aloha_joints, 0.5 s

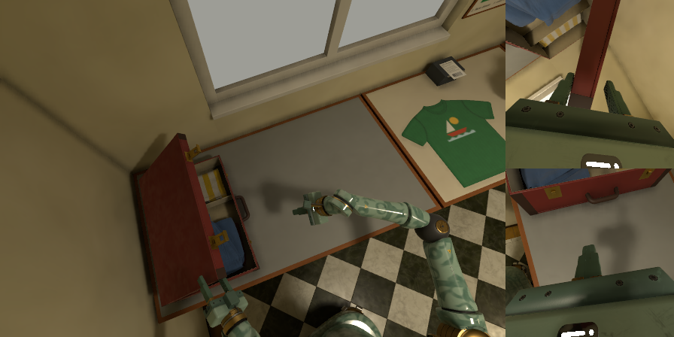R joints 115 34 -85 82 -103 70 -46, 703 -96 171, 39 50 -77, 91 -34 24, 0. L joints 105 55 -59 122 65 -99 44, 657 270 320, 96 8 -28, 15 67 72, 54. Torso joints 143. Base. Camera 560 114 1110, 38 -16 -91, -53 -84 -7
[1.825, 0.968, -1.038, 2.129, 1.129, -1.724, 0.762, 0.50, 2.002, 0.597, -1.479, 1.435, -1.805, 1.222, -0.798, 0.00, 0.143, 0.000, 0.000, 0.000]

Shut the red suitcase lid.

[1.748, 0.896, -1.143, 2.225, 0.985, -1.817, 0.761, 0.49, 2.000, 0.597, -1.480, 1.435, -1.805, 1.220, -0.798, 0.00, 0.143, 0.000, 0.000, 0.000]
